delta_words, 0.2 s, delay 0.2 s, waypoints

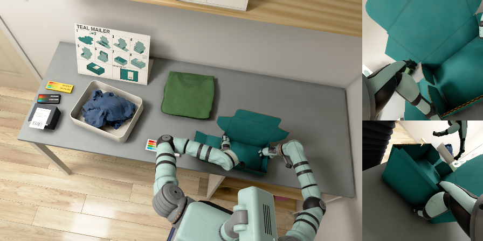R 520 1483 500, 0 100 0, -97 0 25, 6, tips 13 26 104, 18 43 104, 4 45 104. L 291 1393 501, 1 100 5, -7 5 -100, 81, tips 12 31 90, 18 -110 90, 3 -107 93. Base. Camera 1496, 5 90 43, 100 -5 0

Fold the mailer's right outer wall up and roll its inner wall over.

R right 2 down 6 near 1 tipaway 0 close 6t501510497i500497499m500499500 L left 2 down 31 away 2 tipaway 0 close 1t500500500i501500499m500496499
